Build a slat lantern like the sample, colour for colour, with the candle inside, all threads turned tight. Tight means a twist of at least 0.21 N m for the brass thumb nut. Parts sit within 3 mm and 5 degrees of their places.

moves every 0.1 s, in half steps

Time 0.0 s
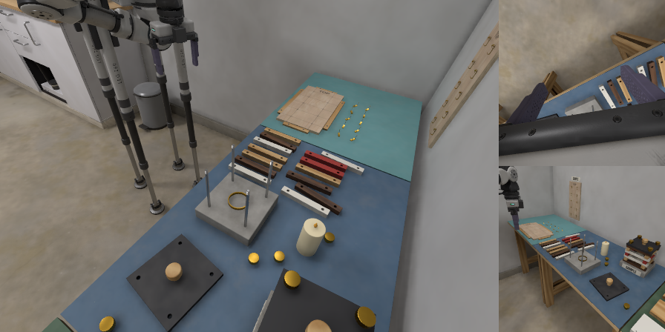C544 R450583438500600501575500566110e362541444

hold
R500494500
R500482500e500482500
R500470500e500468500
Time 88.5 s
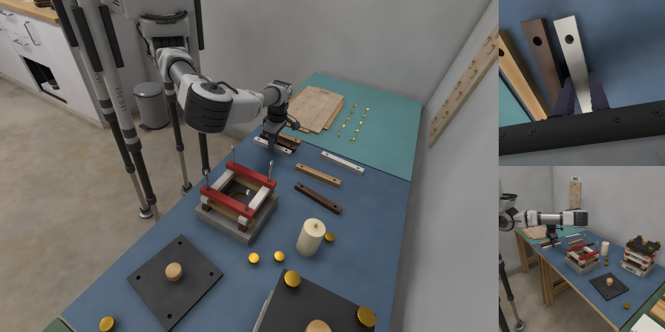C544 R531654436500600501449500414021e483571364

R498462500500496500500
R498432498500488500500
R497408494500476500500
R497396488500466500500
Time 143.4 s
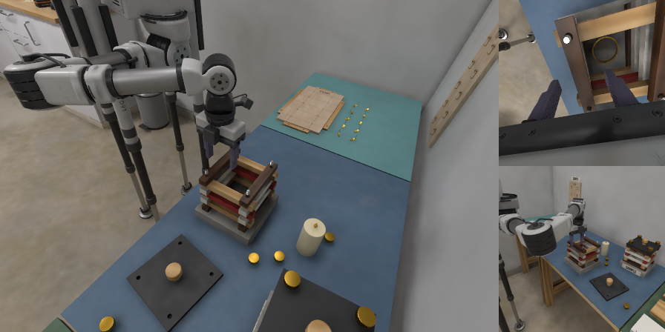C544 R489612368500600500585501447065e399564367

R558446465502520500500
R581462452502526500500
R590480446500530500500
R594496443498532500500
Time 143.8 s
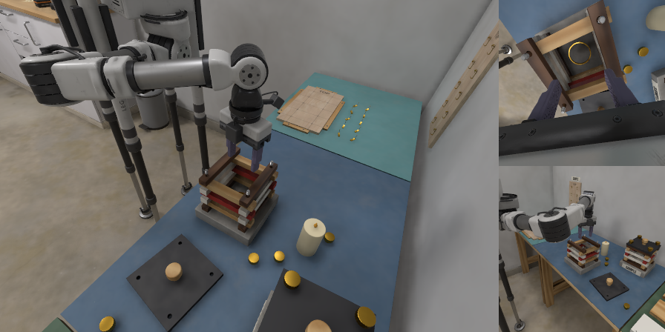C544 R504605359499600501574501433065e413557361

R594504443498534498500
R594512441500536498500
R594518441500536498500
R592526443500536500500
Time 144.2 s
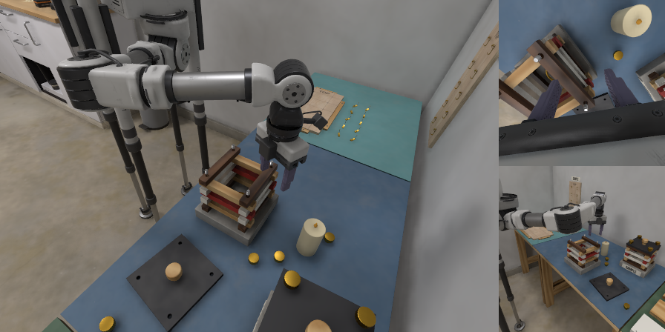C544 R523608347500600501556501417065e432556357

R592532445498534500500
R590538444498534500500
R586546446498532500500
R573554453500528500500
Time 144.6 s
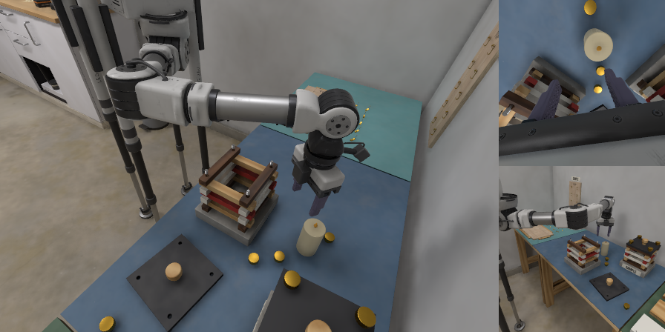C544 R541615336499600501535501406065e451559356

R560556462498522500500
R539554476498516498500
R521546486498512498500
R507530495
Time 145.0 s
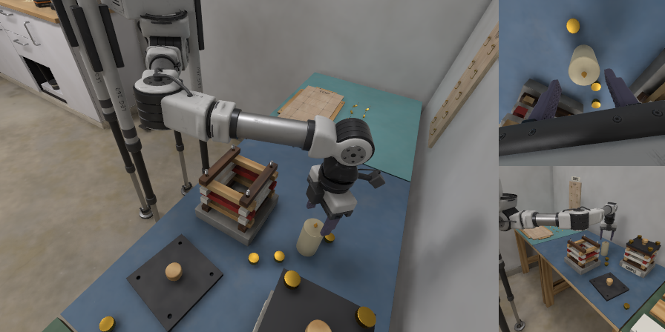C544 R548625332500600501525501403065e461565357

hold
hold
hold
R498516496
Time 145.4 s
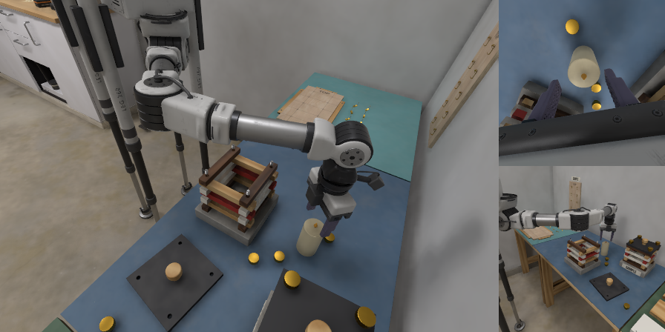C544 R548626332500600501525501403065e461565357

R497530494
R496542496
R498544498
R500542500
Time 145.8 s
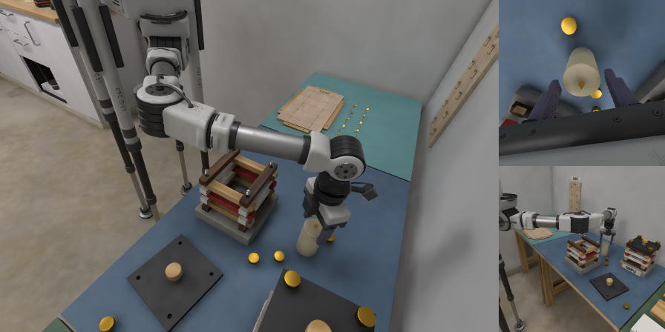C544 R547634331500600501525501403065e461569357

R502536500
R500522500
hold
hold
hold
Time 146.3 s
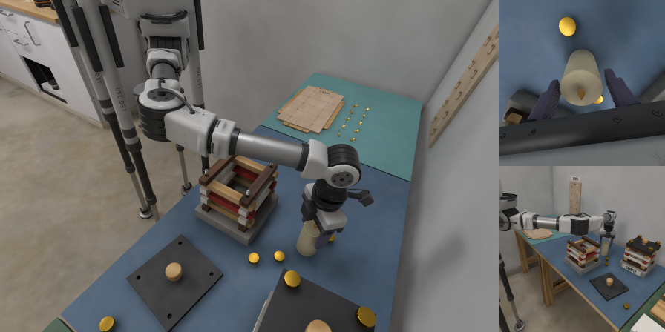C544 R547638331500600501525501403065e461571357

R500500500500500500496
hold
hold
R500500500500500500496
hold
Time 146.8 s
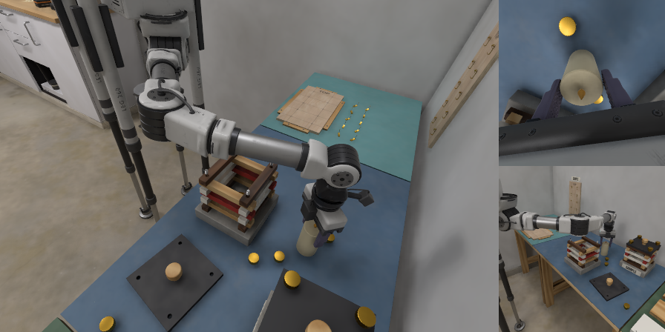C544 R547638331500600501525501403057e461571357

R500500500500500500496
hold
R500500500500500500496
hold
